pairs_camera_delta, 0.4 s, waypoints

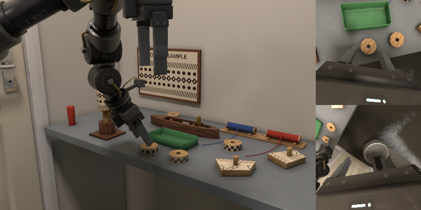R -11 -74 547, 2 97 25, 24 24 -94, 110. L -44 93 902, 45 77 45, 47 22 -86, 66. Base. Camera 366, -2 -97 -25

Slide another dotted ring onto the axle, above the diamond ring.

R: position x=+0 y=+0 z=+0 | L: position x=+17 y=+28 z=+16 rotation rx=+0.0 ry=+0.0 rz=-0.1 grip=-40 | base forward=+0 left=+0 turn_left=+0.0
